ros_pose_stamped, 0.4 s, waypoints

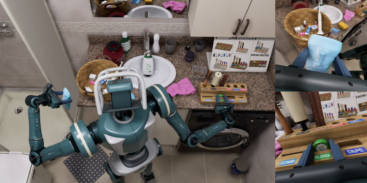R 11 -708 924, 86 -50 -15, -50 -86 0, 44. L 397 200 1131, 14 -77 -62, -98 -18 0, 61. Base. Camera -460 182 2327, 48 -25 -84, -49 -87 -2
right_pose: {position: {x: 0.0111, y: -0.7079, z: 0.9235}, orientation: {x: 0.730, y: -0.198, z: 0.632, w: 0.169}}
right_gripper: {position: 0.0437}
left_pose: {position: {x: 0.3971, y: 0.2000, z: 1.1314}, orientation: {x: 0.690, y: -0.579, z: 0.333, w: 0.277}}
left_gripper: {position: 0.0614}
base: {forward: 0.0000, left: 0.0000, turn_left: 0.000}

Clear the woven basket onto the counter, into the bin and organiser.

right_pose: {position: {x: 0.0111, y: -0.7086, z: 0.9228}, orientation: {x: 0.731, y: -0.200, z: 0.630, w: 0.169}}
right_gripper: {position: 0.0597}
left_pose: {position: {x: 0.3970, y: 0.1999, z: 1.1316}, orientation: {x: 0.690, y: -0.579, z: 0.333, w: 0.277}}
left_gripper: {position: 0.0591}
